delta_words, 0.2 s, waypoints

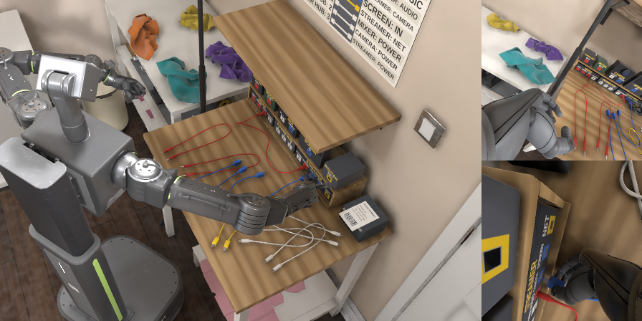R 291 1353 993, 3 20 98, 9 98 -20, 8, tips 13 29 105, 20 51 105, 5 49 106, -8 35 50, -18 35 45. L -319 1208 1236, 61 47 -63, -49 -40 -77, 10, tips 15 -23 91, 15 -56 92, 6 -36 62, -8 -34 55, -18 -32 50. Base. Camera 1395, 3 78 62, 100 -4 0

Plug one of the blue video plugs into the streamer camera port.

R right 3 down 3 away 2 tipaway 1 ccw 1 close 8t500513496i499495498m500494497r500501498l500500499 L right 0 tipaway 0t501500500m500500499r500500500l500500500 B500500500
